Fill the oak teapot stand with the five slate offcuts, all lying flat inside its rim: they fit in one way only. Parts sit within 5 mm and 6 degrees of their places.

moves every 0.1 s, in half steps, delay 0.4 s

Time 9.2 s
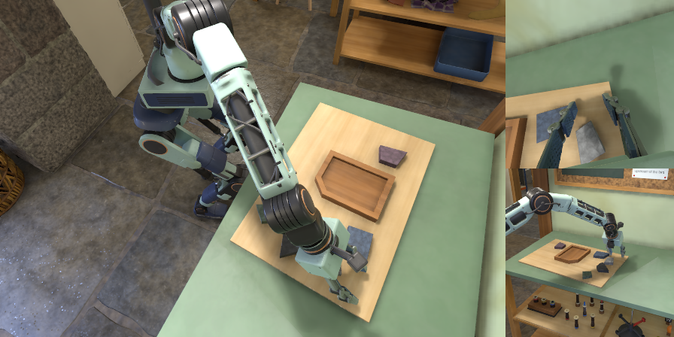C558 R541671282550583477458500409060e471577371

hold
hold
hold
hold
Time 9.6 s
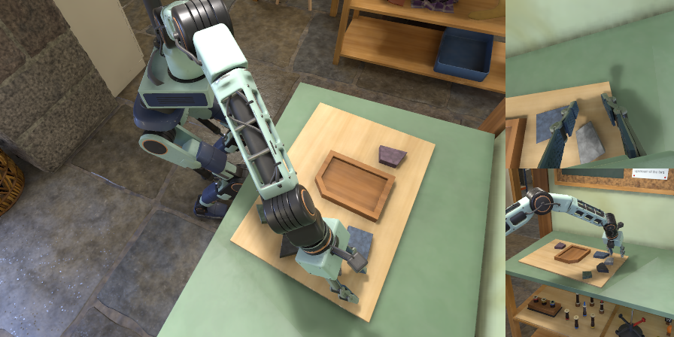C558 R541671282550583477458500409049e471577371

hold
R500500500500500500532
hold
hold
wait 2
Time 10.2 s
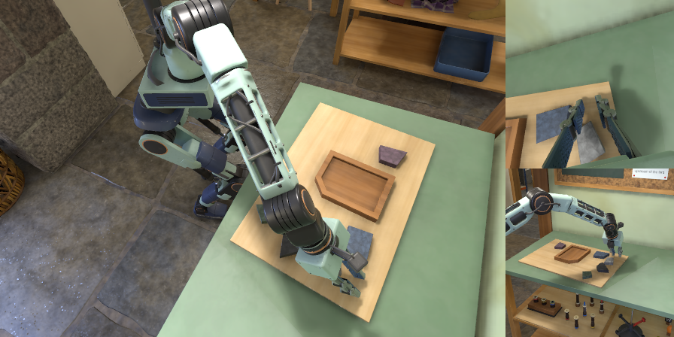C558 R541671282550583477458500409028e471577371

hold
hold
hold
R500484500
